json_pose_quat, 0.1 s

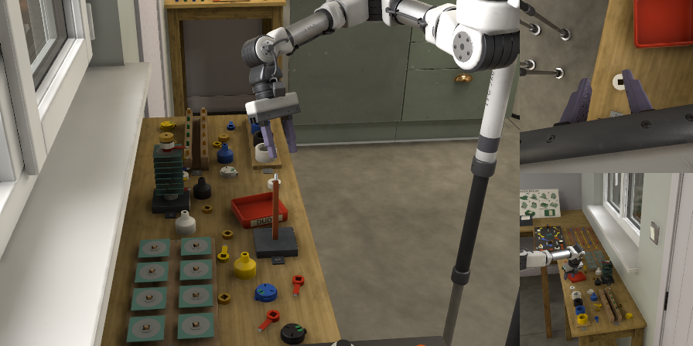R 638 -63 91, -19 40 -90, 91 42 -1, 42. Base. Camera 795 1219 737, -7 -87 -48, -100 8 0
{"arm": {"position": [0.638, -0.063, 0.091], "rotation": [0.194, -0.523, -0.822, -0.119], "gripper": 0.042}, "base": [0.000, 0.000, 0.000]}

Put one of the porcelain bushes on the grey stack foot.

{"arm": {"position": [0.650, -0.060, 0.057], "rotation": [0.203, -0.572, -0.781, -0.146]}}
